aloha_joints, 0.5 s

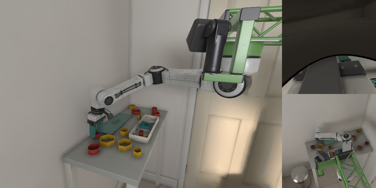R joints 30 90 -107 90 83 -69 62, 946 70 32, 13 0 -99, 0 -100 0, 50. Torso joints 352. Camera 509 640 434, 30 -92 -25, -95 -32 4
[0.520, 1.573, -1.868, 1.566, 1.457, -1.211, 1.085, 0.53, 0.352]

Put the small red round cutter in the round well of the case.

[0.517, 1.569, -1.869, 1.561, 1.453, -1.210, 1.084, 0.36, 0.352]
